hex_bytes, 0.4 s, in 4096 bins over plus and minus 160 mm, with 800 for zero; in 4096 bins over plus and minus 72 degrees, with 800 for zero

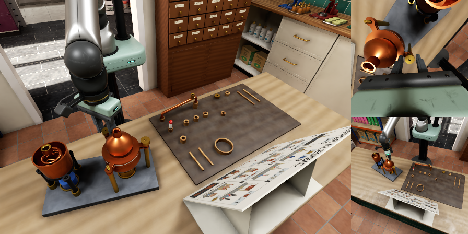R -187 430 387, 0 100 0, -90 0 43, 34. Base. Camera 588, 2 69 72, 100 -4 0

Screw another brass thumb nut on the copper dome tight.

8018037F97F980535FAFE800800800
